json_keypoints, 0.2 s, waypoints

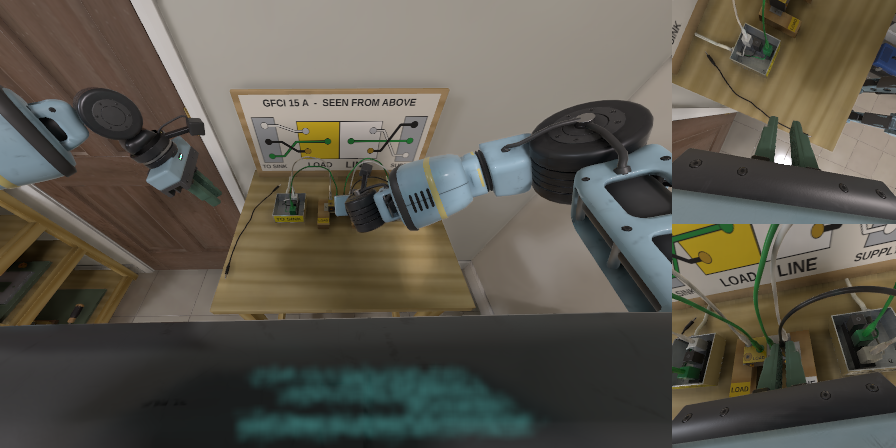R 573 -56 80, 77 6 -64, 8 -100 0, 7. L 478 267 196, 8 -34 -94, -98 -20 -1, 18. Base. Head -1 52. Camera 112 -2 557, 61 -1 -79, -2 -100 0
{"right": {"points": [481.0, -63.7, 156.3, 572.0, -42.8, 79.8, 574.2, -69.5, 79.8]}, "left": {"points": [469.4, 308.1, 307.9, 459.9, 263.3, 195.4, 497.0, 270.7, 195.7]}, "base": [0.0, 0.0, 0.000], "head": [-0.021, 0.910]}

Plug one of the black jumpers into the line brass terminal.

{"right": {"points": [480.9, -63.7, 152.6, 571.6, -46.3, 75.3, 573.3, -66.2, 75.4]}, "left": {"points": [469.9, 307.9, 307.7, 460.4, 263.1, 195.2, 497.5, 270.5, 195.5]}, "base": [0.0, 0.1, 0.000]}
